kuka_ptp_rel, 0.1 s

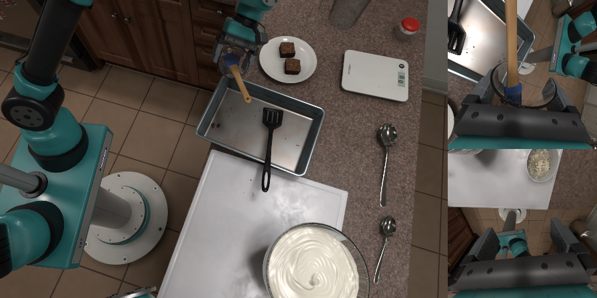R joints -14 14 87 -20 84 17, 551 -294 334, 0 0 -100, 0 -100 0, 94. L joints 10 30 78 16 92 93, 577 356 168, -28 -62 -73, -91 -6 40, 85. Camera 600 -145 812, -2 35 -94, 100 10 1

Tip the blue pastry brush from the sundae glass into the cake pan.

L: GRIP(75.1)
